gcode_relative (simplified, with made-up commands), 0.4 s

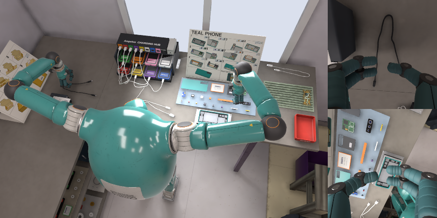R 350 -432 193, 0 0 -100, -94 -35 1, 14, tips 0 -16 130, 12 15 130, -12 15 131. L 361 553 86, -1 0 -100, 100 2 -1, 17, tips 0 18 130, 12 -17 131, -12 -17 130. Base. Camera -354 -322 1348, 44 18 -88, 21 -97 -9

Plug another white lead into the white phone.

T2 G91 G1 X-26.5 Y-89.6 Z28.2 A-0.5 B0.0 C-1.4 S13.9
T2 M100 (thumb) 0.0 0.3 -1.3
T2 M100 (index) 0.0 2.0 -0.8
T2 M100 (middle) 0.0 1.8 -0.8
